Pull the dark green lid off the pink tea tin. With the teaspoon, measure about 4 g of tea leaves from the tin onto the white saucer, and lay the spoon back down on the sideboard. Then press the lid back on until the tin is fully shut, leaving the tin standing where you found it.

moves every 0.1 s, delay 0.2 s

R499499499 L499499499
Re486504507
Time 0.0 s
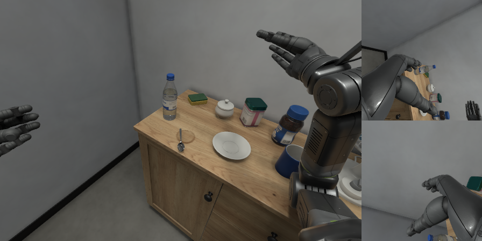C539 R554520364435483574572516568096t515488623i521606624m504606625r487607622l472604602e588600307 L438543301583495556552469420096t515512623i521394624m504394625r487393622l472396602e402614234

Re463509516
R499498499e443511524
R499498499e434507525
Re433501523
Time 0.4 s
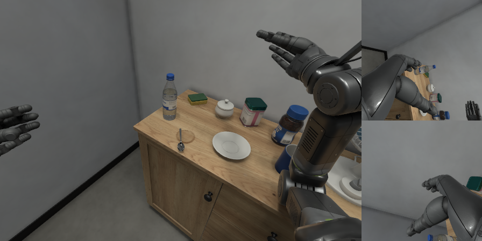C539 R554520364435483574572516568096t515488623i521606624m504606625r487607622l472604602e576603312 L437543301583495556552469420096t515512623i521394624m504394625r487393622l472396602e402614234

Re432495520
Re432489517
Re433483514
Re436478511
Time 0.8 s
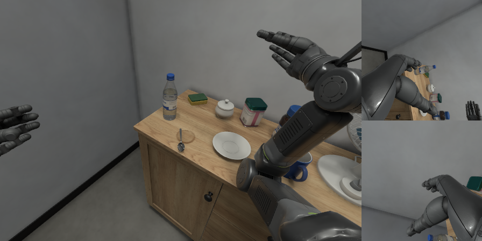C539 R554520364434483573572516568096t515488623i521606624m504606625r487607622l472604602e551601320 L438543301583495556552469420096t515512623i521394624m504394625r487393622l472396602e402614234

Re438472507
Re441468504
Re444463501
Re447460499
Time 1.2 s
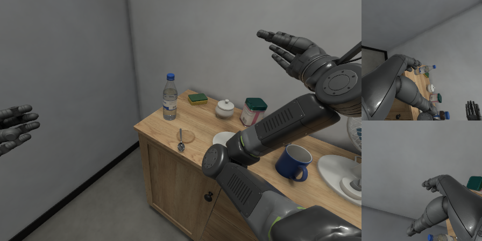C539 R554520364434483573572516568096t515488623i521606624m504606625r487607622l472604602e527591323 L438543301583495556552469420096t515512623i521394624m504394625r487393622l472396602e402614234

Re451456496
Re455453492
Re460450489
Re464449487
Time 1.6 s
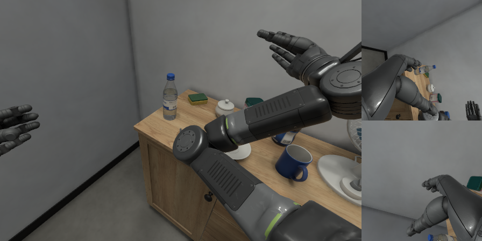C539 R554520364434483573572516568096t515488623i521606624m504606625r487607622l472604602e508574322 L438543301583495556552469420096t515512623i521394624m504394625r487393622l472396602e402614234

Re472454487
hold
L501499499
hold
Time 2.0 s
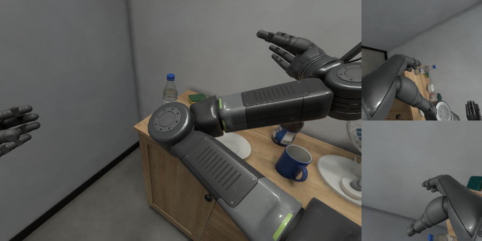C539 R554520364434482573572516568096t515488623i521606624m504606625r487607622l472604602e498560318 L438543301583495556552469420096t515512623i521394624m504394625r487393622l472396602e403614234

hold
hold
R504505503497502497500e505511504 L504505506500502502500
R508513509494504494500e514525508 L508513514501504503500
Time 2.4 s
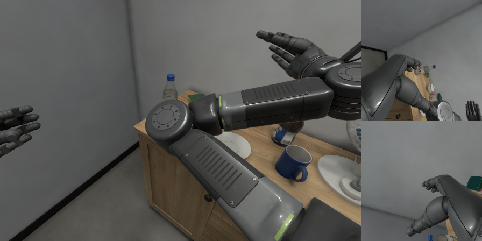C539 R554520364434483574572516568096t515488623i521606624m504606625r487607622l472604602e497558318 L438543301583495556552469420096t515512623i521394624m504394625r487393622l472396602e403614234

R514523517489506490500e527545513 L513523525501506506500
R517529523486508488500e538557512 L516529532501507507500
R520535527483509485500e545561509 L520534538501509509500
R521539530481510484500e539550503 L522537540501510509500
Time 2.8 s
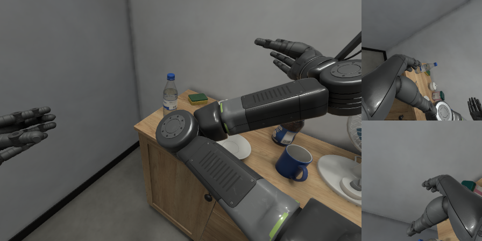C539 R558528371439500579578516560096t515488623i521606624m504606625r487607622l472604602e506572322 L442551309587500550548473416096t515512623i521394624m504394625r487393622l472396602e407617233

R522539531480511485500e529534500 L522538541502510510500
R521539531479511486500 L521538541503510510500e503499505
R521540531478511486500 L521540542503510510500e496494507
R520540532478511486500 L521539542503510509500e496491512
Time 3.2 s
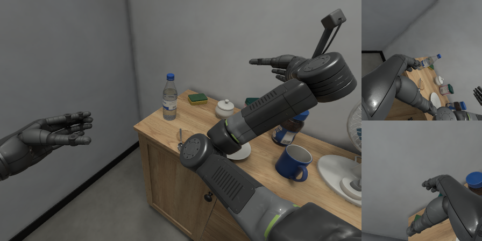C539 R566543381452529583587513547096t515488623i521606624m504606625r487607622l472604602e516586322 L449564322592509539540480411096t515512623i521394624m504394625r487393622l472396602e410619234

R520540532478511487500e531519500 L521539542503510509500e495487516
R521540533477511488500e534515502 L522538542504510509500e498485521
R522541533477511489500e528504504 L521538542504510510500e495480524
R521540533477511490500e516492507 L522538541504510509500e497476528
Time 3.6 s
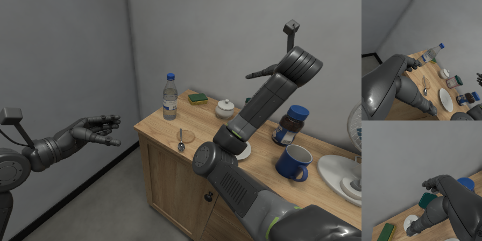C539 R576563395474564573596508528096t515488623i521606624m504606625r487607622l472604602e530594322 L459582341595521525527489404096t515512623i521394624m504394625r487393622l472396602e409615240

R518538531478510491500 L519536540505509509500e505478530
R516534528480509493500 L517533536505508508500
R514527522483507495500 L515525529504507506500
R511519516488506496500 L511518521503505504500
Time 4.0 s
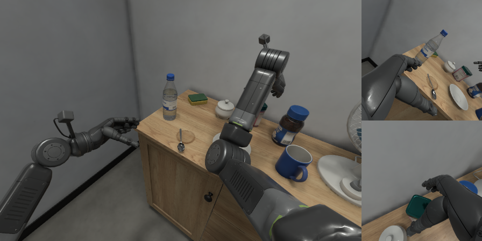C539 R584580407491585552599502513096t515488623i521606624m504606625r487607622l472604602e536590325 L467598356594531513515497401096t515512623i521394624m504394625r487393622l472396602e411608251

R506510508493503498500 L506509511
R501503502498501499500
L499498499500500501500
hold
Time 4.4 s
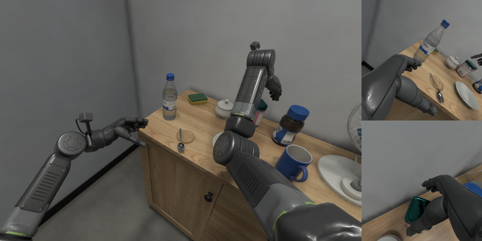C539 R587586411496591542600500508096t515488623i521606624m504606625r487607622l472604602e539586327 L470603361594534510510500401096t515512623i521394624m504394625r487393622l472396602e416605256

hold
L500499499
hold
R499497498
R499496498 L500497498
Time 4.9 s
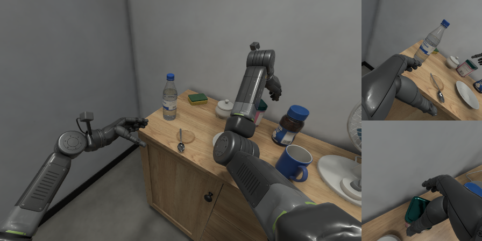C539 R587586411497591542600500508096t515488623i521606624m504606625r487607622l472604602e539586327 L470603361593535509510500401096t515512623i521394624m504394625r487393622l472396602e416605256

R499496498 L499497498
hold
hold
hold
